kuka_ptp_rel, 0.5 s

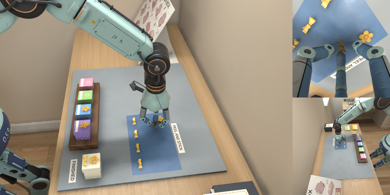R joints 10 47 75 1 51 -22, 593 -105 44, 2 -1 -100, 98 20 1, 11, tips 0 -12 145, 13 7 146, -13 7 146. Torso joints 291. Base. Camera 442 -677 673, 15 74 -66, 98 -20 1

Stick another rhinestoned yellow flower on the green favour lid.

PTP_REL {A1 -6.86, A2 -18.38, A3 29.03, A4 -1.20, A5 -10.72, A6 15.80}
GRIP(0.0)
